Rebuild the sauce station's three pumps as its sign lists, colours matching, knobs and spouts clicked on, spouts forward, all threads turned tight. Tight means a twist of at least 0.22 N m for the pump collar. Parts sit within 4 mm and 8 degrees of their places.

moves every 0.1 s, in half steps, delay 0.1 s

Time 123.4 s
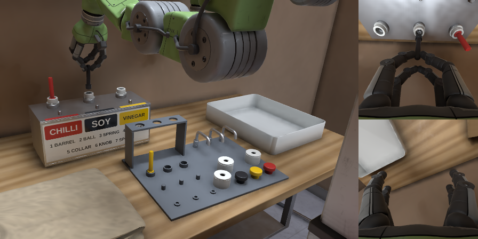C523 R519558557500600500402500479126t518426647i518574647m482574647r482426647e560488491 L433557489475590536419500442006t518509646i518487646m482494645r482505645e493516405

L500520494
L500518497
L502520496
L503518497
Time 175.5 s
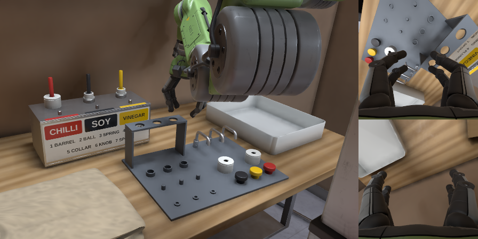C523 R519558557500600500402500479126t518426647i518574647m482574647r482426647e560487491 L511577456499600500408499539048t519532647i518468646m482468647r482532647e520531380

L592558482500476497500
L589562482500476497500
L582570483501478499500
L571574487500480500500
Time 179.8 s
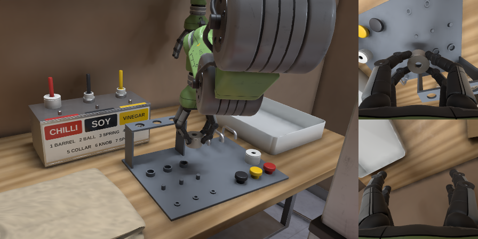C523 R519558557500600500402500479126t518426647i518574647m482574647r482426647e560486492 L514591446501600500403501476025t519521645i518480645m482479645r482522645e521531369

L408448508500464503500
L407446514500462503500
L408448518499462501500
L411448521500464500500t499484494i500523491m500525490r500475490
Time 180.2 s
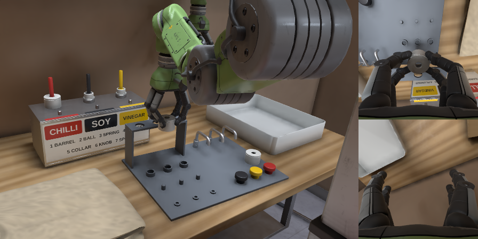C523 R519558557500600500402500479126t518426647i518574647m482574647r482426647e560485492 L495581448500600500413501451025t519521645i518480645m482479645r482522645e518529375

L412450525501464501500t499482493i500525489m500527488r500473488
L414450530500464503500t499484494i500523491m500525490r500475490
L413450535500462503500t499487495i500519493m500521492r500479492
L414452540501462501500t499485494i500522491m500525490r500476490
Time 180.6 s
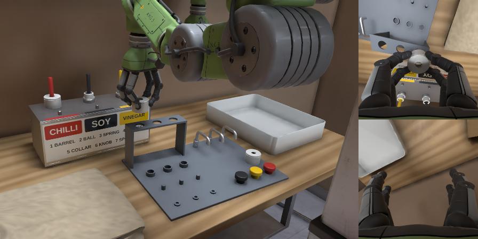C523 R519558557500600500402500479126t518426647i518574647m482574647r482426647e560485492 L476570454501600500429501430025t519521645i518480645m482479646r482522645e511522386

L416452544501464501500t499482493i500525489m500528488r500472488
L418454550501464501500t499481492i500527488m500529487r500471487
L419456554501466501500
L422460560501466501500
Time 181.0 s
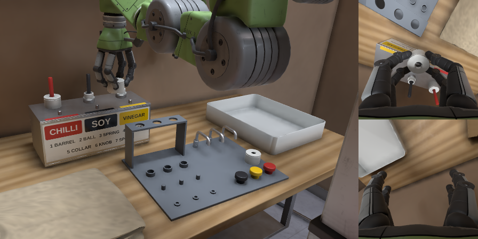C523 R519558557500600500402500479126t518426647i518574647m482574647r482426647e560485492 L458561464501600500450500413025t519521645i518480645m482479646r482521645e499513400

L423464564501468501500
L430470569501470501500
L437480568501474501500
L455496554503480503500
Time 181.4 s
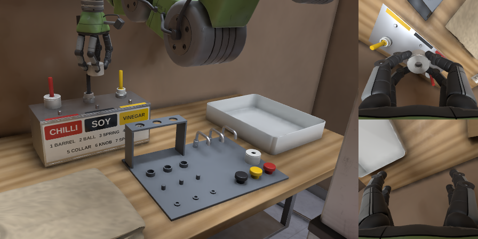C523 R519558557500600500402500479126t518426647i518574647m482574647r482426647e560485492 L442554477501600499471500404025t519521645i518480645m482479646r482521645e486501415

L473510538503486503500
L491514517503492503500
Le494526511
Lt499484494i500523490m500525489r500475489
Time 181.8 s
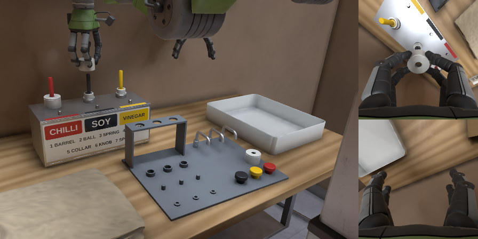C523 R519559558500600500402500479126t518426647i518574647m482574647r482426647e560485492 L434554486501600500483500402025t519521645i518480645m482479646r482521645e480495423

Lt499488496i500517494m500520493r500480493e497518508
hold
Le494510508
L501498499i500518493
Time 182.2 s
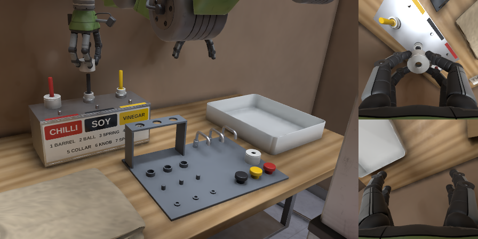C523 R519558557500600500402500479126t518426647i518574647m482574647r482426647e560485492 L434555486500600500483500402026t519521646i518479645m482479646r482522646e480498423

L501508499
L501528499
L501542499
L501542499
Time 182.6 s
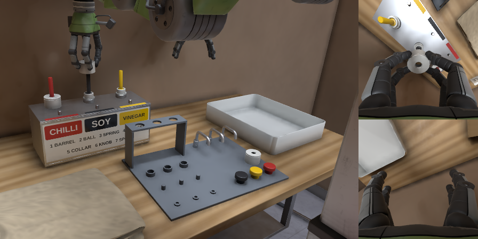C523 R519558558500600500402500479126t518426647i518574647m482574647r482426647e560485492 L434557486500600500482500402026t519521646i518479645m482479646r482522646e480499423

L503540497
L503540497
L503540497
L502538496
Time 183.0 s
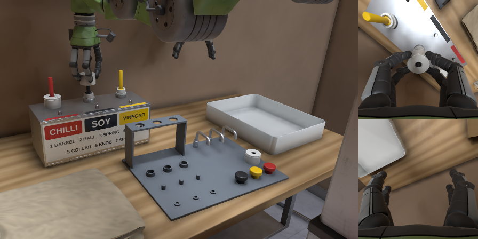C523 R519558558500600500402500479126t518426647i518574647m482574647r482426647e560485492 L434566487500600500483500402026t519521646i518479645m482479646r482522646e480503423

L503536494
L503530494
L503526494
L503520497
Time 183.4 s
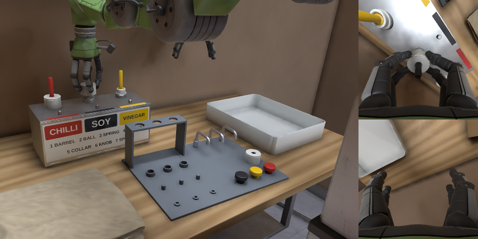C523 R519558557500600500402500479126t518426647i518574647m482574647r482426647e560485492 L434574486500600500482500402026t519521646i518479645m482479646r482522646e480507423

L503516497
L501506499
Lt499484494i500520492m500521491r500476490
Lt499482493i500523490m500525489r500473488
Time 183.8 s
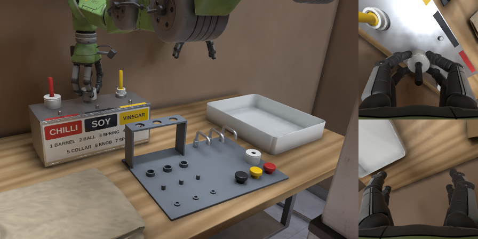C523 R519558557500600500402500479126t518426647i518574647m482574647r482426647e560485492 L435577486500600501482500402026t519522646i518480645m482480645r482522646e480508423

Lt499480492i500526488m500528488r500470487
L500502500500522500500m500527488
L499502499500562500500
L499502499500592500500
